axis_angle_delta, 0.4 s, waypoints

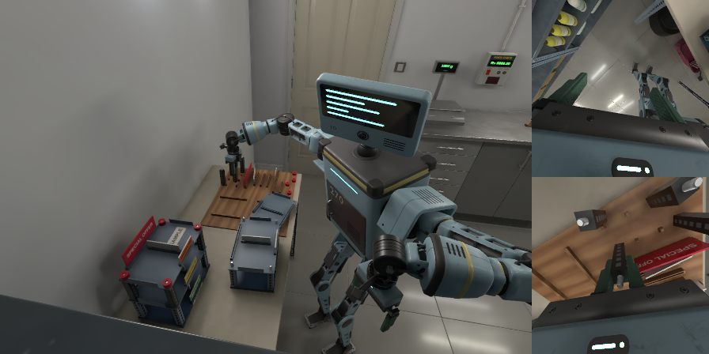R 365 -670 118, 0 0 -100, -71 -70 0, 21. L 286 392 317, 0 0 -100, 0 -100 0, 110. Base. Camera 694 672 1032, -30 -76 -58, -93 37 0

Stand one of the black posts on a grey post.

right position: 1.4 13.4 7.6; rotation: 0.12 0.09 0.99 2.7; gripper: 0.0
left position: 0.0 0.0 0.0
base: 0.0 0.0 0.0
